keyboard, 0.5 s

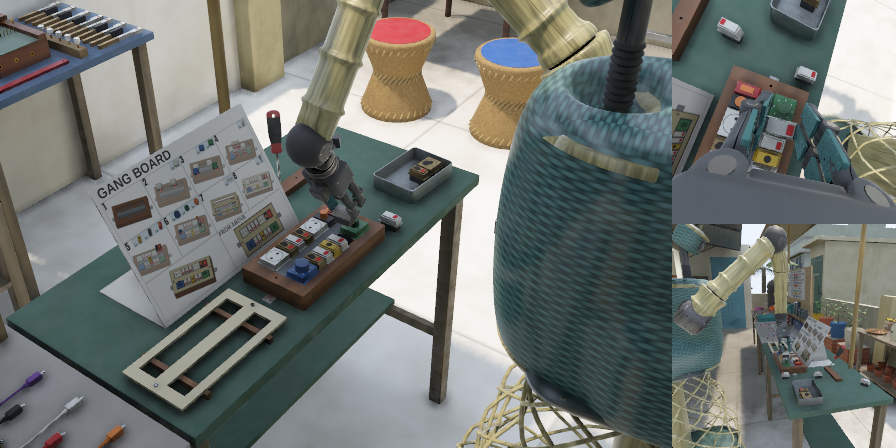R 4 975 1425, 29 85 43, 84 -1 -55, 41. Base. Camera 1905, -1 59 81, 100 2 0

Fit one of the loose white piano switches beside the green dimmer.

> a1 f17 s4 e2 x39
